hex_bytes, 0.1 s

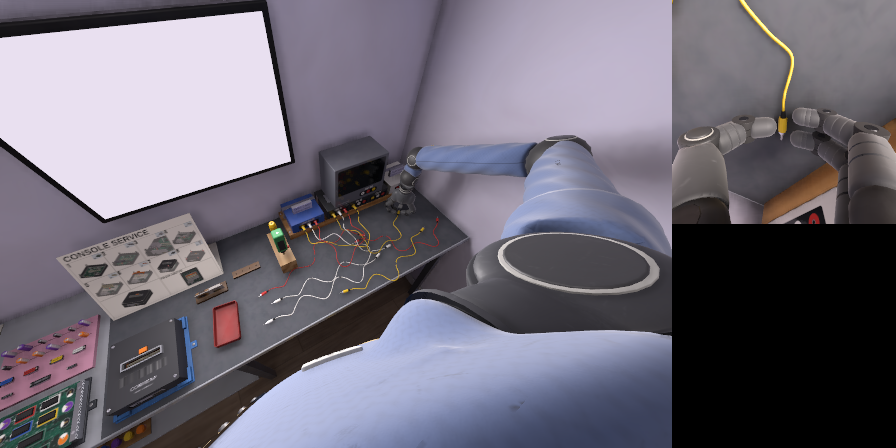R 331 908 789, 5 99 9, -91 1 42, 17, tips 0 -21 159, 15 19 160, -15 19 160. Base. Head -29 52. Camera 926, 0 79 62, 100 0 0

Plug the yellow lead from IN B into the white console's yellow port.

8037FC829800800800E32800800800800800800800800800800800800800800
